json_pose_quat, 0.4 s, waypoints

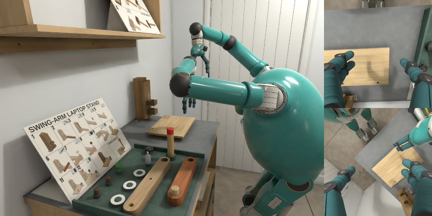R 409 -46 357, -14 9 -99, 56 83 0, 97, tips 0 -57 146, 12 57 147, -12 57 147. L 416 112 184, 1 0 -100, -2 100 0, 95, tips 0 55 147, 12 -57 148, -12 -57 148. Base. Camera 39 1124 510, 45 -85 -29, -89 -46 -3
{"right": {"position": [0.409, -0.046, 0.357], "rotation": [0.081, -0.293, -0.953, -0.023], "gripper": 0.097, "thumb": [0.000, -0.057, 0.146], "index": [0.012, 0.057, 0.147], "middle": [-0.012, 0.057, 0.147]}, "left": {"position": [0.416, 0.112, 0.184], "rotation": [0.004, -0.011, 1.000, 0.002], "gripper": 0.095, "thumb": [0.000, 0.055, 0.147], "index": [0.012, -0.057, 0.148], "middle": [-0.012, -0.057, 0.148]}, "base": [0.000, 0.000, 0.000]}

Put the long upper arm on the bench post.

{"right": {"position": [0.466, -0.091, 0.289], "rotation": [0.116, -0.438, -0.890, -0.054], "gripper": 0.104, "thumb": [0.000, -0.061, 0.145], "index": [0.012, 0.060, 0.146], "middle": [-0.012, 0.060, 0.146]}, "left": {"position": [0.408, 0.108, 0.155], "rotation": [0.003, -0.011, 1.000, 0.002], "gripper": 0.104, "thumb": [0.000, 0.061, 0.146], "index": [0.012, -0.060, 0.147], "middle": [-0.012, -0.060, 0.147]}}
